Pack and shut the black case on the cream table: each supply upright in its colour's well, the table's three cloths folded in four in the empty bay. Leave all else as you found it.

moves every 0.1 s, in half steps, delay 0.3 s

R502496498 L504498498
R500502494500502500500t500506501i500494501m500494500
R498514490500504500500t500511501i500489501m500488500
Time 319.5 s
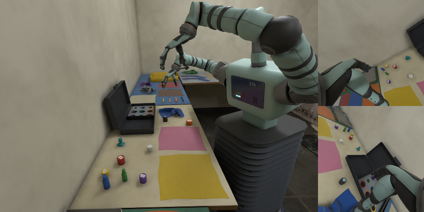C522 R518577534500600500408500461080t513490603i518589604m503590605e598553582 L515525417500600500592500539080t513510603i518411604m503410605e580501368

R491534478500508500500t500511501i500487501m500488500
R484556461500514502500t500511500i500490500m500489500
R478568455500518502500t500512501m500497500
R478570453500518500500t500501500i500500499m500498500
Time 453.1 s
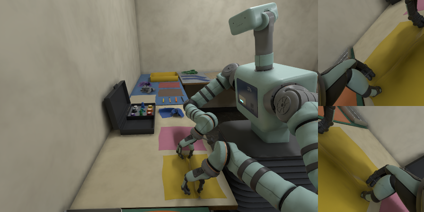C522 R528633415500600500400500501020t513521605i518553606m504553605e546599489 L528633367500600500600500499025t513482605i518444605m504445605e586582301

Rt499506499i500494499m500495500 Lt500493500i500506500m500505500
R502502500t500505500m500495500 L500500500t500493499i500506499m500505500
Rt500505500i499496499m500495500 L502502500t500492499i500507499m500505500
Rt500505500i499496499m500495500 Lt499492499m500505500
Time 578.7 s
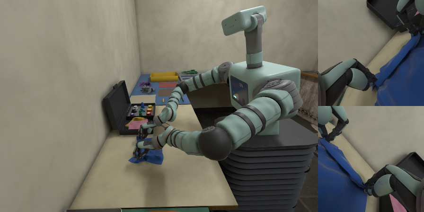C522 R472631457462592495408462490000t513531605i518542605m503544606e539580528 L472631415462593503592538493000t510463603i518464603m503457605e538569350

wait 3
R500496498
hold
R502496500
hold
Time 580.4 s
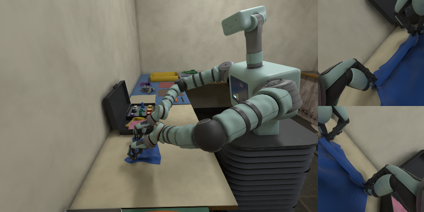C522 R465632457475597497404475489000t513531605i518542605m503544606e535574523 L465632415475597502596525492000t510462603i518464603m503457605e535564354

R488496500500500494500 L490496500500500494500
L496496500500500498500
hold
hold
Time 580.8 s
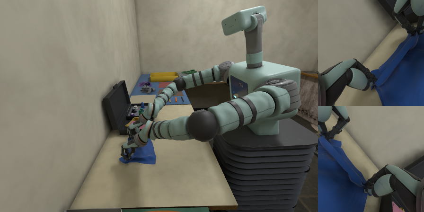C522 R458632457485599498402485489000t513531605i518542605m503544606e533570517 L458631415485599501599515492000t510462603i518463603m503457605e532560360

hold
hold
L504498498
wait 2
L502498500
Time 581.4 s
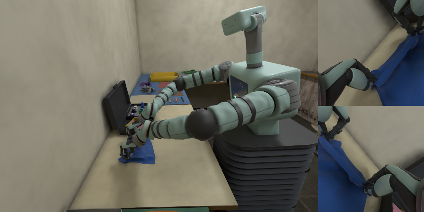C522 R457631457486599498402486489000t513531605i518542605m503544606e532570516 L458631415486599501599514492000t510462603i518463603m503457605e531559361

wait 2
R502492500500500504500 L502494498500500502500
R500486500500500508500 L502490498500500508500
R496478500497500516500 L502482498499498514500
R494472498497500522500 L500476498501496518500
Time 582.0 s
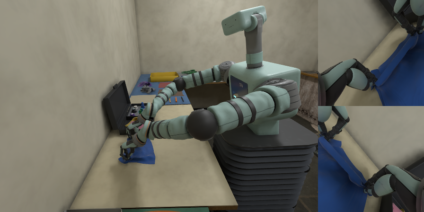C522 R457631457486599498402485489000t513531605i518542605m503544606e532570516 L458631415486599501599514492000t510462603i518463603m503457605e532559360

R486480497499498520500 L494478498501496518500
R476490497499498514500 L488484496501498516500
R474494497498498510500e495498478 L484492495502498512500
R478494497498498508500e495496480 L484496495500498510500
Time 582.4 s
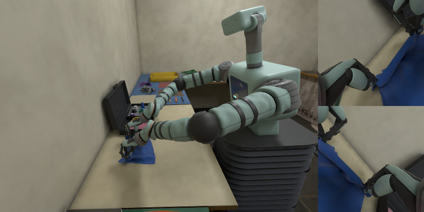C522 R455627457473596497404473489000t513531605i518542605m503544606e533570518 L457628414475597501597525494000t510462603i518464603m503457605e533560358

R486496499e497502484 L490496498500498506500
R490496504 L496496498500498504500t509470479i496520486
R496496504500500502500
hold
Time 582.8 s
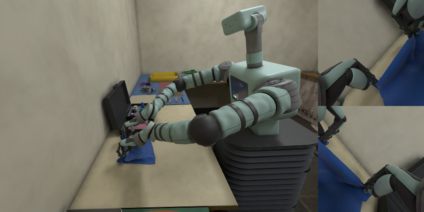C522 R450626455467594495406467488000t513531605i518542605m503544606e532570515 L453627414468595502594533495000t509458601i517466602m503457605e533563358

L502496498
hold
L502498498
R500498504502500496500 L500500498498500496500
R496502504502498494500 L496504498498498492500
